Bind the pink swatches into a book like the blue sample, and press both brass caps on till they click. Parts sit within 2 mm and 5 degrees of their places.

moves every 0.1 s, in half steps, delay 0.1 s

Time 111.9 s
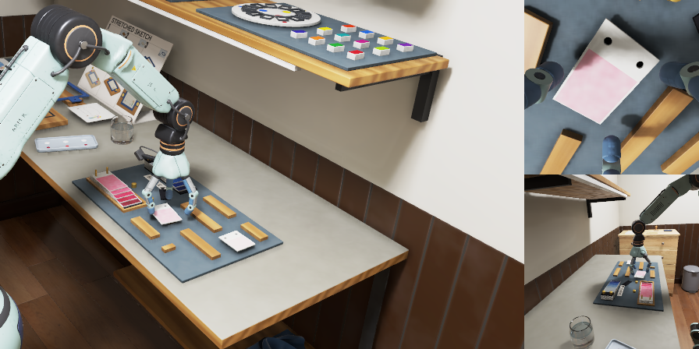C527 R467702592500600500579500562085t500449647i544525647m456525647e421587540

R497510505500516500500
R499514502500506500500
R500520500
R500524500
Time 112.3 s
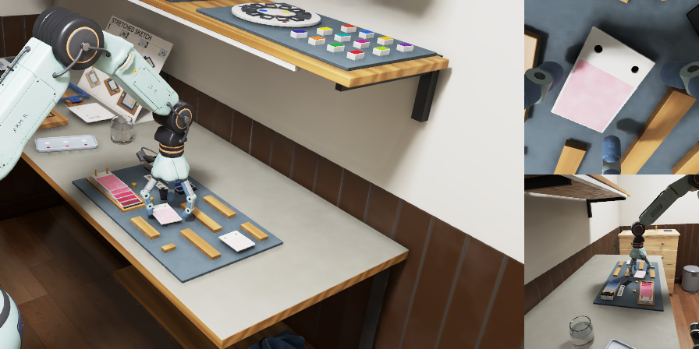C527 R467705593500600500584500554085t500449647i544525647m456525647e422588541

R500518500
hold
hold
hold
Rt500508500i495497500m505497500
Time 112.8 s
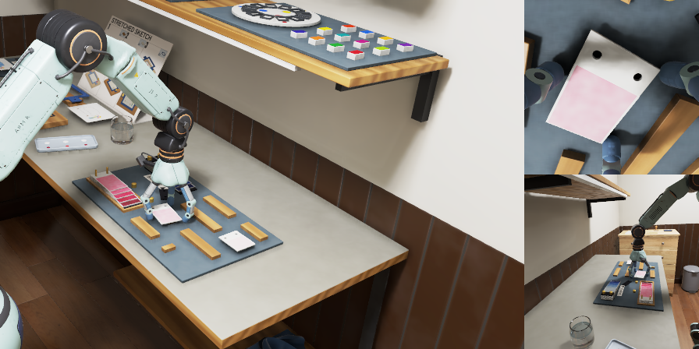C527 R466708593500600500584500554085t500449647i544525647m456525647e423589542

hold
hold
Rt500504499i497498500m503498500
Rt500506499i496497500m504497500
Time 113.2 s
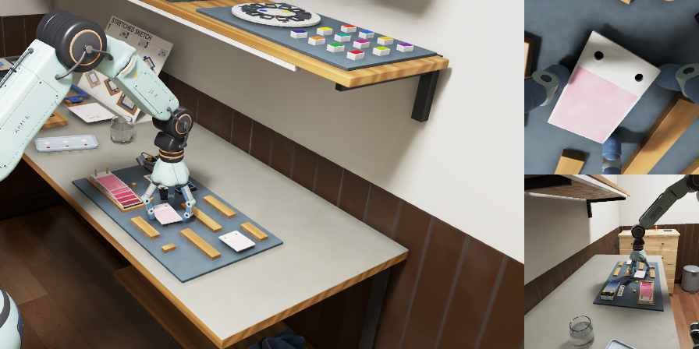C527 R467708593500600500584500554077t500454647i541524647m460524647e423589542

Rt500508498i495496500m505496500
Rt500510498i494495500m506494500
Rt500511498i495494499m505493499
Rt500511498i496492499m504492499
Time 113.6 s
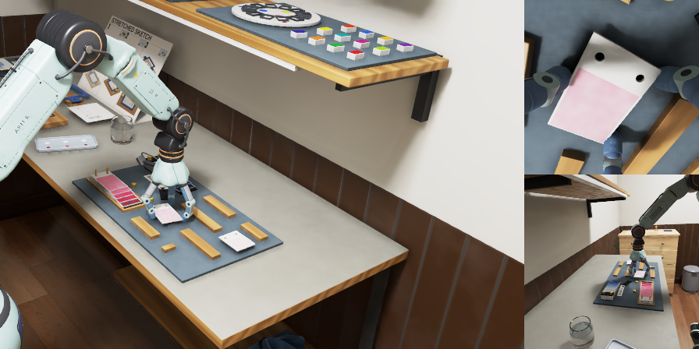C527 R467708593500600500584500554073t500456646i538524647m462524647e423589542

hold
Rt500492501i504504500m496504500
Rt500491502m494508501
Rm494509501
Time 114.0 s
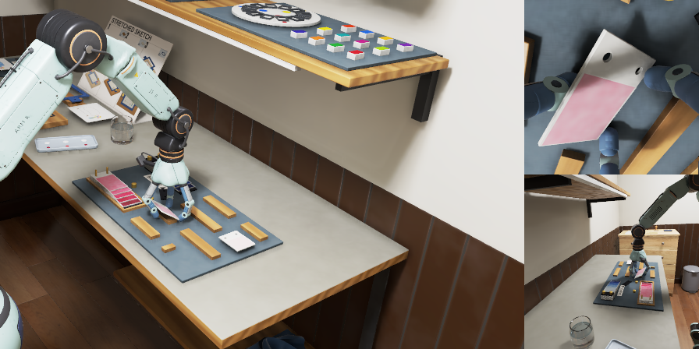C527 R467708593500600500584500554064t500462645i536519646m464519646e423589542

Rt500497501m498503500
hold
Rm501498500
hold
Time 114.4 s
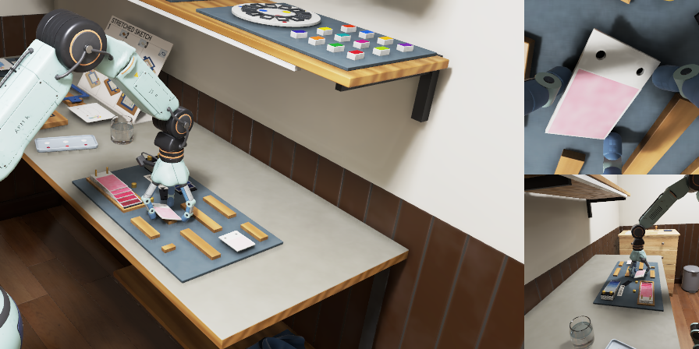C527 R467708593500600500584500554074t500457647i539522646m460524647e423589542

Rt500493500i505503501m496501500
Rt500491500i507504501m494503500
Ri506503500
hold
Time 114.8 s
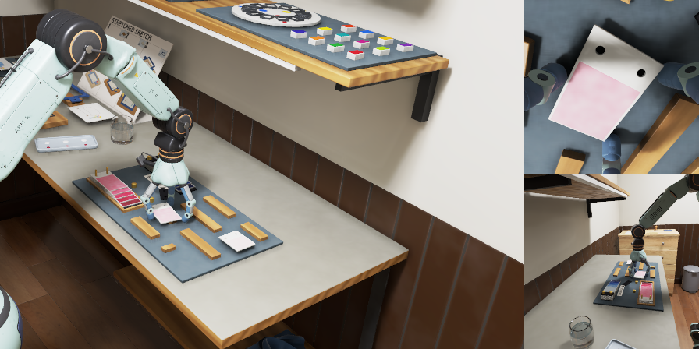C527 R467708593500600500584500554084t500450647i544525647m457525647e423589542

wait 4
R500498500
R500492500
R500486500
R498478499
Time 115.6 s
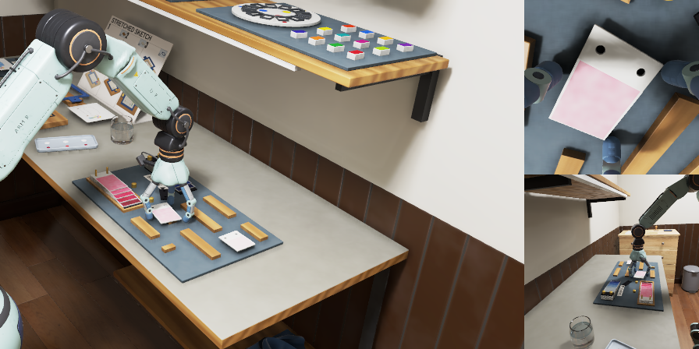C527 R467707593500600500584500554088t500448647i546526646m455526647e423589542

R498476499500502500500
R497480501500516500500
R496488503500530500500
R496494503500538500500
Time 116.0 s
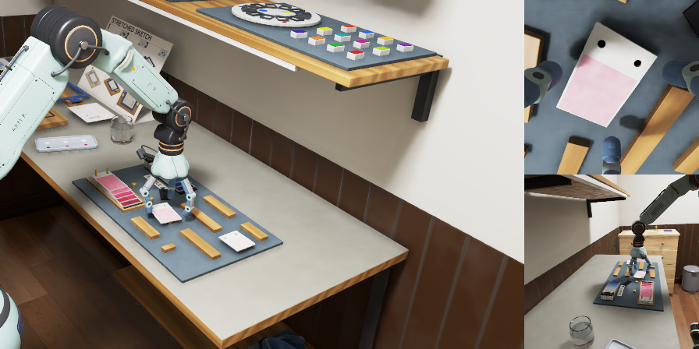C527 R466703593500600500587500550088t500448647i546526646m455526647e421587540

R496498503500538500500
R495500502500538500500
R495500502500538500500
R495500502500538500500
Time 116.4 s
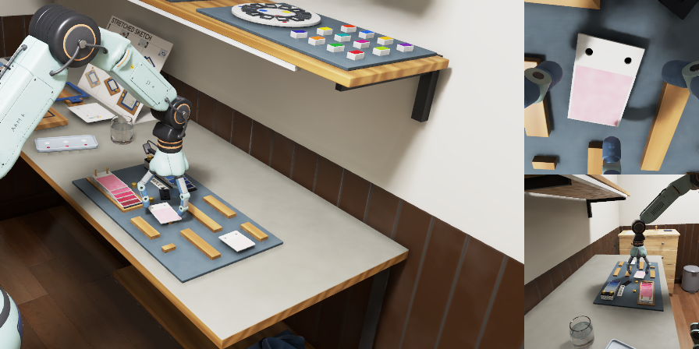C527 R465702593500600500597500524088t500448647i546526646m455526647e421586540

R496500503500538500500
R496500505500538500500
R496500505500538500500
R495500502498536499500
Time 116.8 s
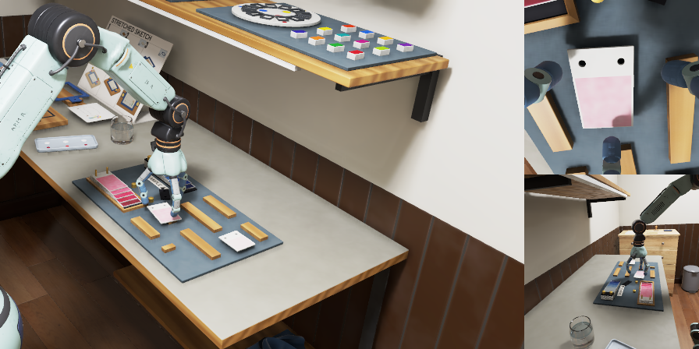C527 R464702594500600501600500495088t500448647i546526646m455526647e420586540

R495500502498536499500
R495498502500538500500
R495498502500538500500
R496500505500536500500
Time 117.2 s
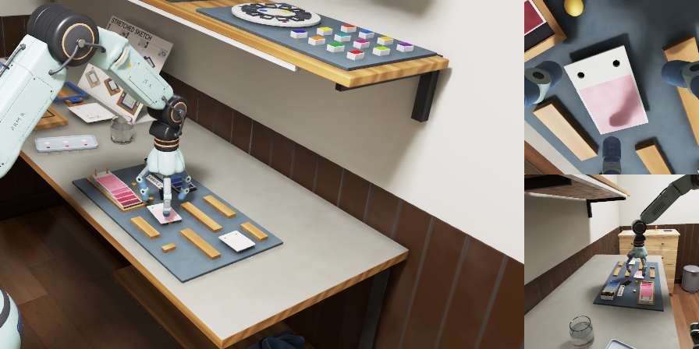C527 R463702594500600500595500467088t500448647i546526646m455526647e420586540

R496500505500536500500
R496500503500538500500
R495498502500538500500
R495498502500538500500
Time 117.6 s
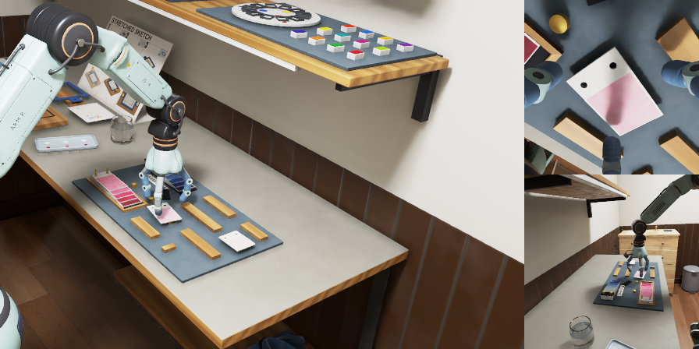C527 R462701595500600500582500442088t500448647i546526646m455526647e419586541

R495500502500536500500
R496500503500536500500
R496500503500536500500
R496500503501522498500
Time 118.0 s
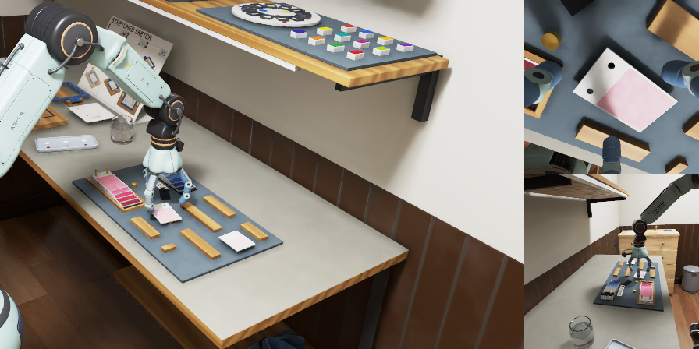C527 R461701596500600500563500422088t500448647i546526646m455526647e419586541

hold
R500498500500500500500
hold
hold
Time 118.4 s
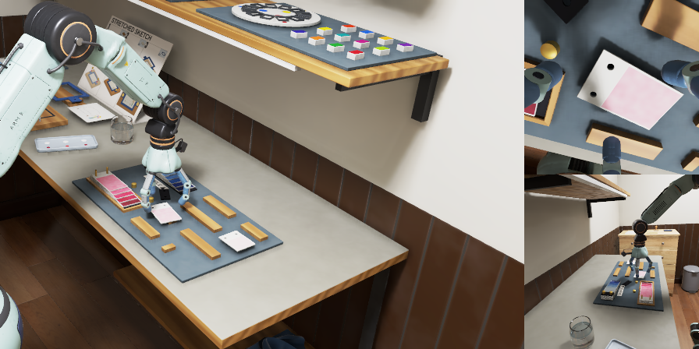C527 R461701596500600500554500416088t500448647i546526646m455526647e418586541

Rt500511500i495497500m505497500
Rt500513502
Rt500509503
Rt500509502i498499500
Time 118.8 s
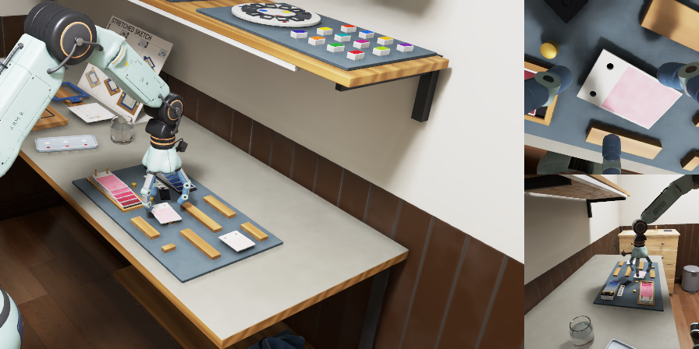C527 R461701596500600500555500416076t500458648i542524646m458524647e418586541

Rt500512501
Rt500514500
Rt500514499
Rt500515498
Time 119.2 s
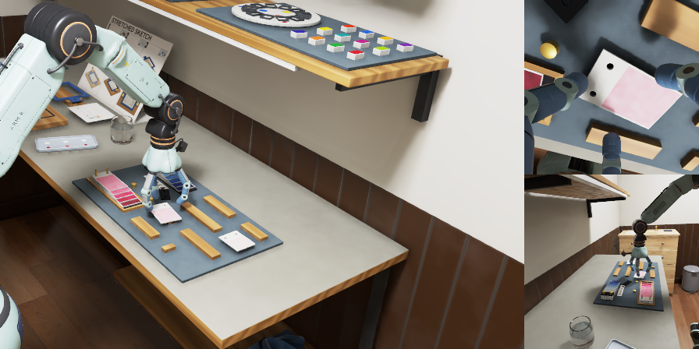C527 R461701596500600500555500416066t500472649i541523646m459524647e418586541

Rt500513497
hold
hold
R500500504500502500500
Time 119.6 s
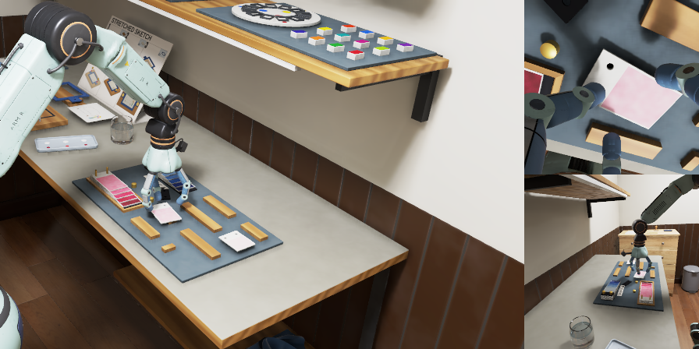C527 R461701596500600500555500416056t500486647i541523646m459524647e418586541

R498502508
R499504506
R499508502
R500518500
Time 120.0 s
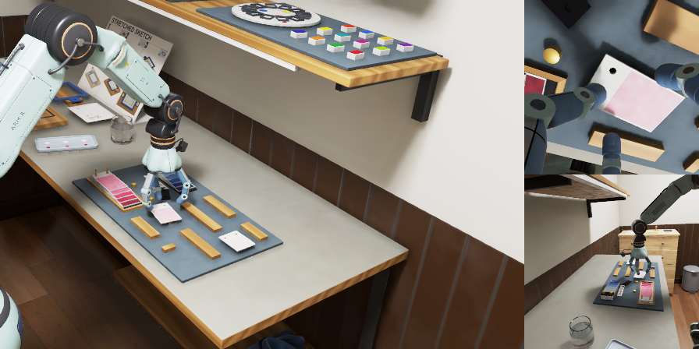C527 R461702597500600500554500416056t500486646i541523646m459524647e419586541

R500524500
R500516500
hold
hold
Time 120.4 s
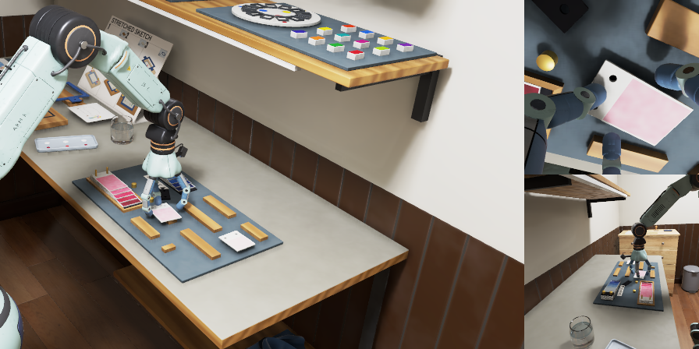C527 R461705597500600500554500416056t500486646i541523646m459524647e420588543

Ri492495500m508495500
Ri490495500m510494500
Ri491495500m510494500
Ri492496500m508496500
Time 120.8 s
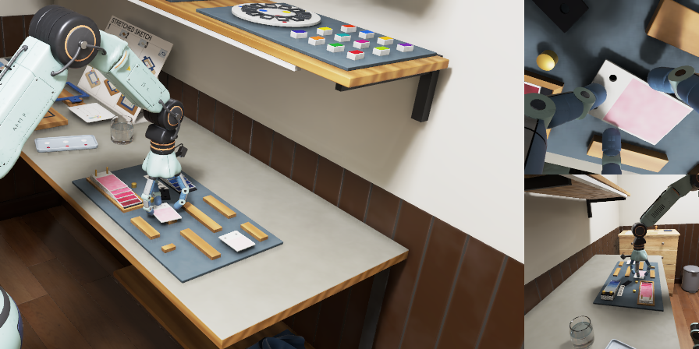C527 R461705597500600500554500416045t500486646i534520647m466519647e420588543

hold
Ri496498500
Ri493497499m505497498
Ri491495499m508496498
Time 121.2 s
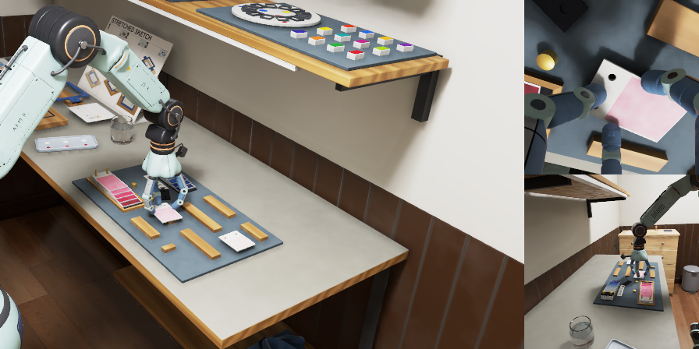C527 R461705597500600500554500416040t500486646i531517647m470517647e420588543

Ri489495498m510495497
Ri487495497m513496497
Rt500500501i486496496m515497496
Ri485498496m516499496
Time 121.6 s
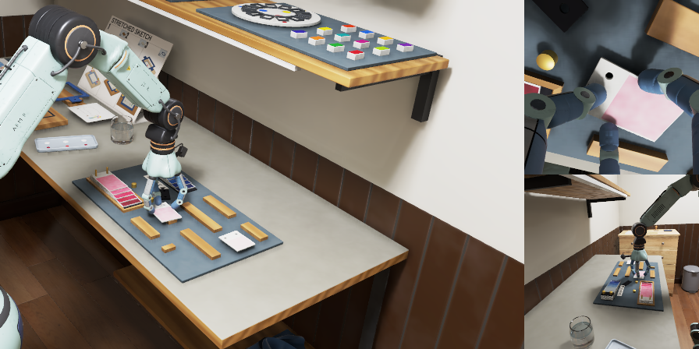C527 R461705597500600500554500416038t500486646i530515648m469515647e420588543

R500500500
R500492500
R499478502
R492458507t500500499i495502498m505501499
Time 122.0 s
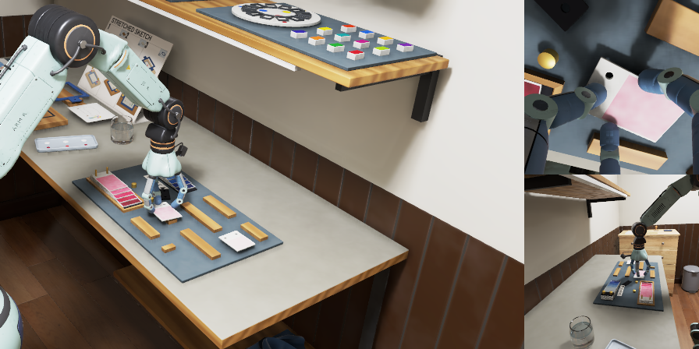C527 R461704597500600500554500416038t500486647i530515648m469515647e419587542

R480446515i494503497m508502498
R458462533500496500500i492504497m510502497
R439484548502494501500i490502497m512501497
R427498558502494501500i486499496m514499496
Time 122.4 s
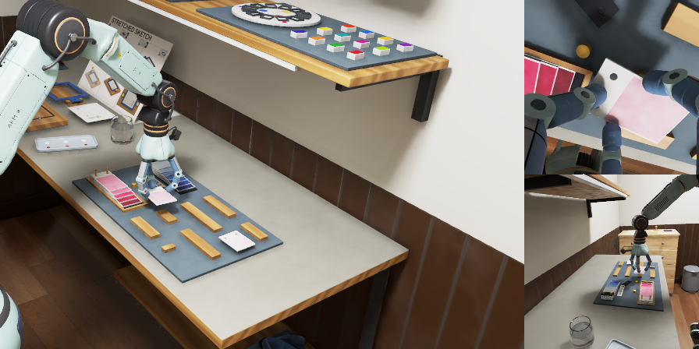C527 R454695602500600500555500417041t500487646i532519647m470518647e415584541

R427500558502494501500i486496497m515497496
R427500558502494501500
R427500558502494501500
R426500557502494501500
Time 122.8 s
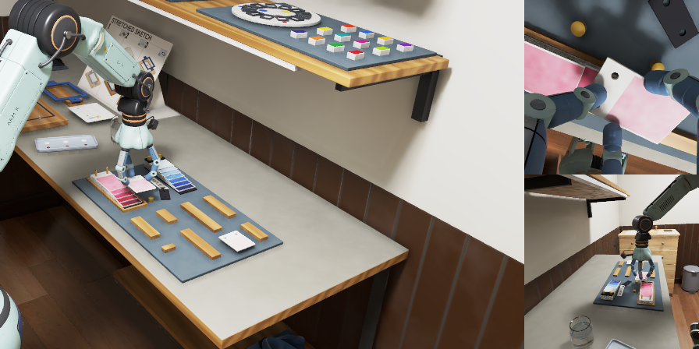C527 R438695615500600501559501419041t500487646i532519647m471518647e410585546

R428500557502496501500
R431502556501496503500
R435504553503496504500
R450510538502498501500
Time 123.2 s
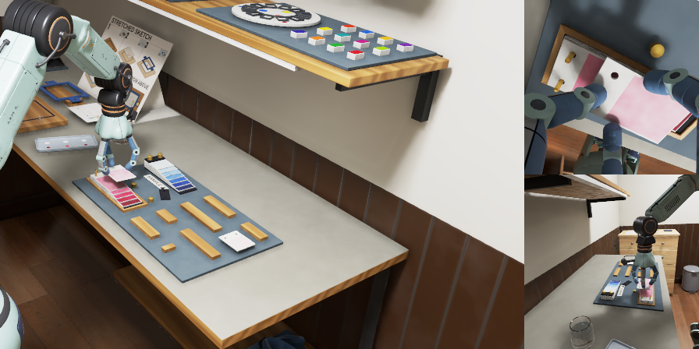C527 R423695627499600502562502421041t500487646i532519647m471518647e404587553

R468512525
R486508511
hold
hold
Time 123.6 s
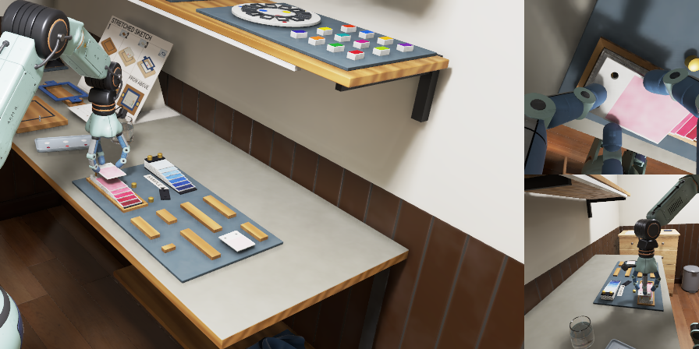C527 R417697632499600502562502422041t500487646i532519647m471518647e402590557

hold
R497500496505498503500
R495500493508496506500
R496500494
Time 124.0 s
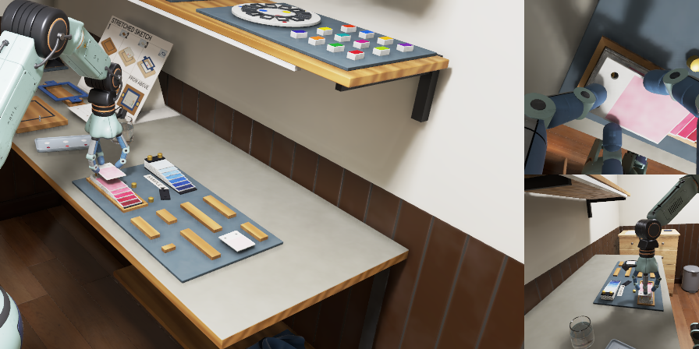C527 R416697631498600505563505422041t500487646i532519647m471518647e402589556

R499504497
R499506502
R499506502
R500504500
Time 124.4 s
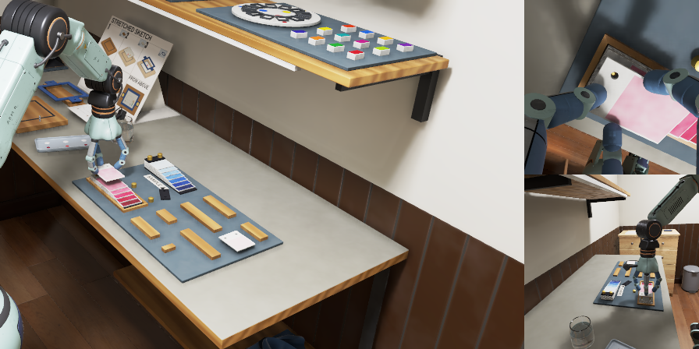C527 R416698631496600506563507423041t500487646i532519647m471518647e402589555

hold
hold
hold
R498504499
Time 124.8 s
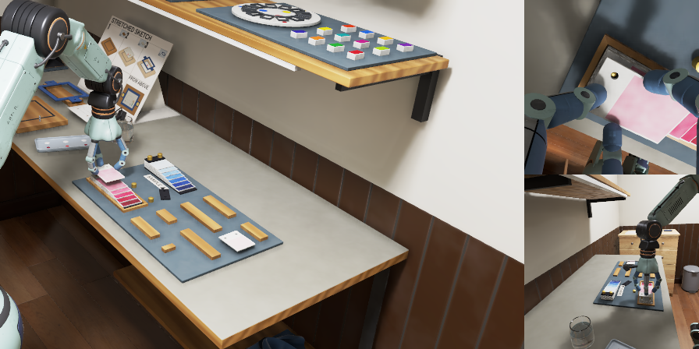C527 R416698631496600506563507423041t500487646i532519647m471518647e402589555

R498510499
R498518499
R500522500
R500516500
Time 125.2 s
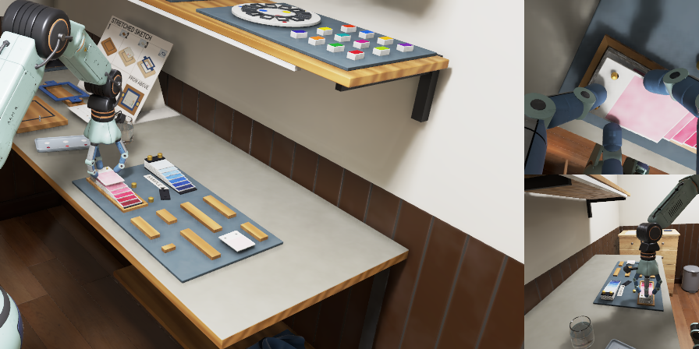C527 R416701631496600506563507423040t500487646i532519647m471518647e402589556

hold
hold
hold
Rt500507499i510506500m490506500
Ri511506500m489506500
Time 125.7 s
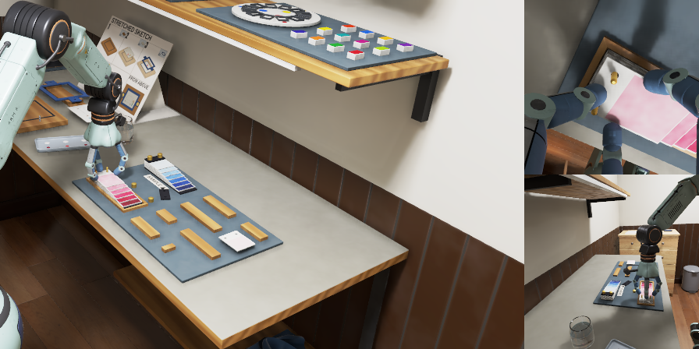C527 R416702631496600506563507423040t500487646i532519647m471518647e402590557

Ri512507500m488507501
Ri507503500m490505500
Ri500500499m496501499
Rm499499499
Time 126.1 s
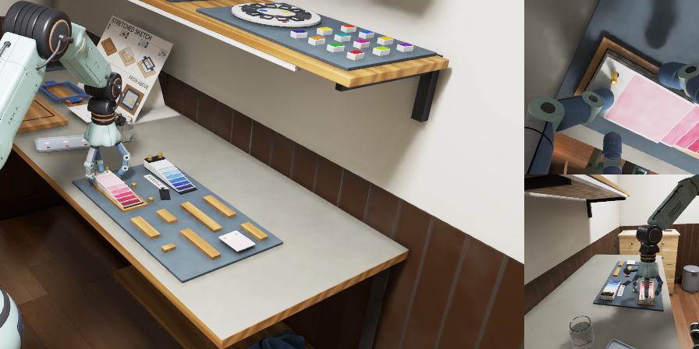C527 R416702631496600506563507423054t500493645i543525647m459525647e402590557

Rm501499500
Ri499499500
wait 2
R500482500
R506466496
R534468476
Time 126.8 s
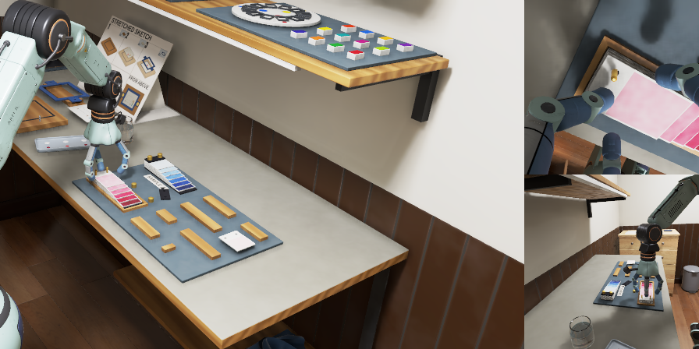C527 R416700631496600506563507423051t500493645i541524647m459524647e402590556

R566484456
R585494443
R591498440
R591498440
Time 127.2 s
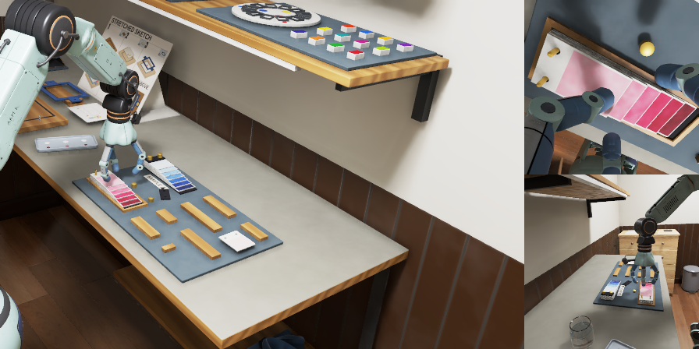C527 R430697621496600506563507423051t500493645i541523647m459524647e406586550

R591500440498498499500
R590500441496498498500
R590500441497500496500
R591500440497500496500
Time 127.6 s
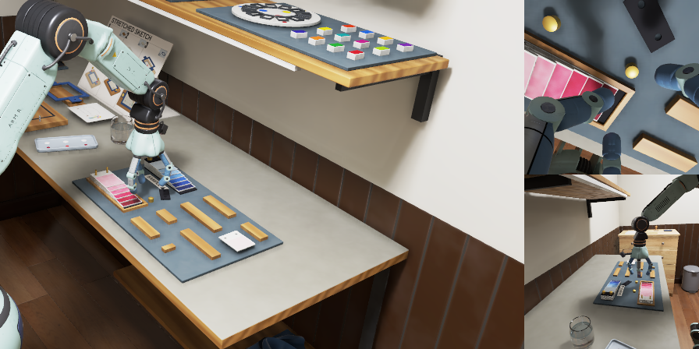C527 R450697608497600505564506423051t500493645i541523647m459524647e413585544

R592500438496500498500
R591500440496500498500
R590500441497498496500
R591500440497498496500
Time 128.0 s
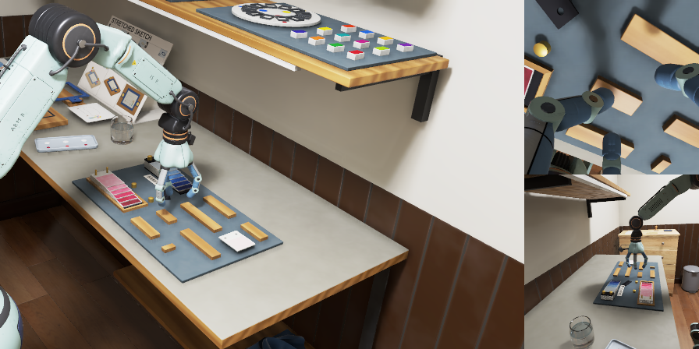C527 R470696595498600504564504423051t500494645i541523647m459524647e421586539

R590500441496500498500
R591500440496500498500
R590502441
R588506442497500496500
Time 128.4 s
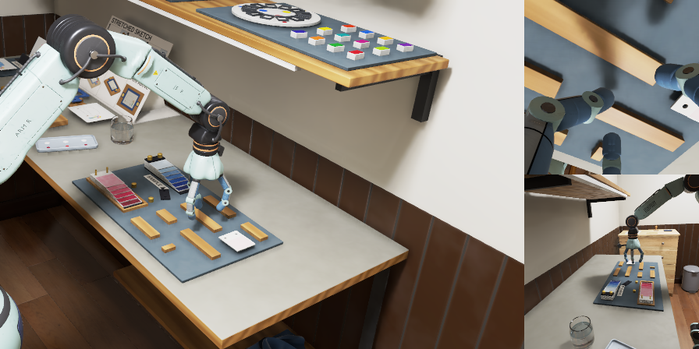C527 R490697582499600502565502424051t500494645i541523647m459524647e429589535

R579512447
R556520463
R532524480498500499500
R512518493
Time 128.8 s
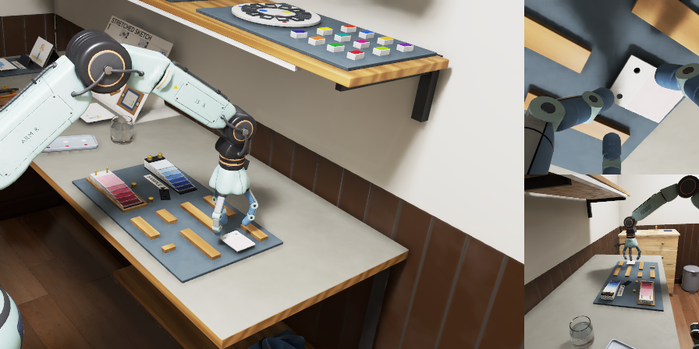C527 R504700572500600501565501424051t500494645i541523647m459524647e438595533

hold
hold
hold
R507500499500496500500
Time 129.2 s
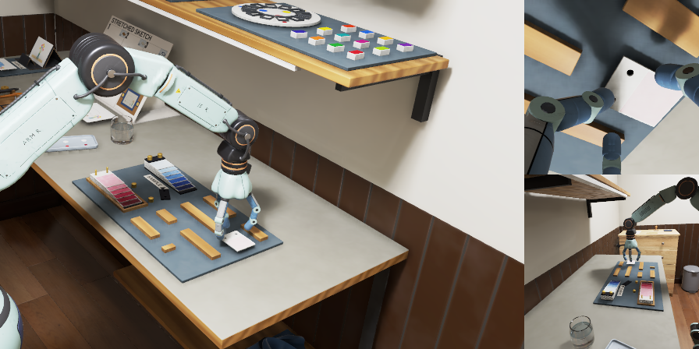C527 R505701571500600500565500424051t500494645i541523647m459524647e439597533

R514500498500494500500
R512504497
R503508499
R500516500
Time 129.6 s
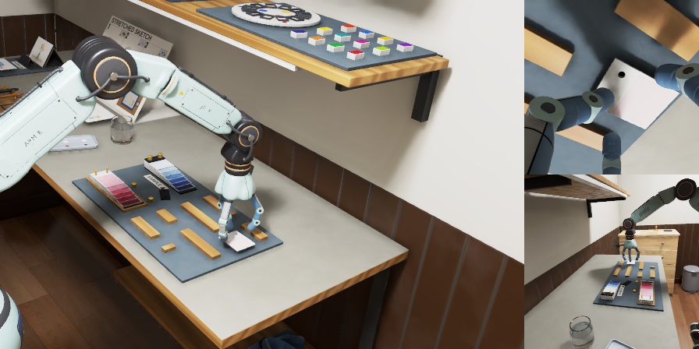C527 R507702571500600500567500426051t500494645i541523647m459524647e441598533

R500522500
R500516500
hold
hold
